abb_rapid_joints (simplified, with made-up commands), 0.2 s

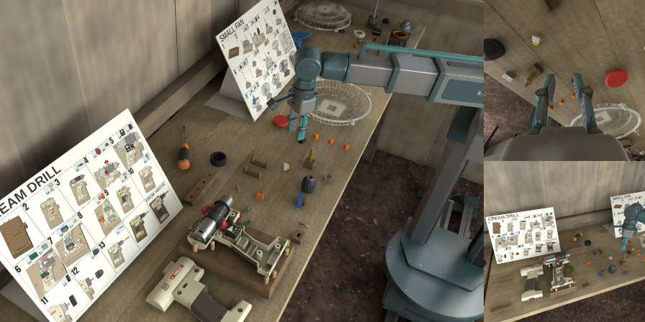R joints 66 93 92 92 0 -93 -32, 312 -587 83, 1 0 -100, -57 -82 0, 33. Torso joints 607. Base. Camera 1345 -275 920, -67 -31 -67, -46 89 5
MoveAbsJ [66.1,93.0,91.7,91.6,0.3,-92.9,-31.6], v10, fine, tool0;
g_MoveTo 33.1;
Set_torso [606.6];
Set_base [0.0,0.0,0.0];

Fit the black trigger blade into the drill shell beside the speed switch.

MoveAbsJ [70.0,91.8,82.8,82.8,0.1,-91.7,-41.8], v300, fine, tool0;
Set_base [0.1,0.0,0.0];
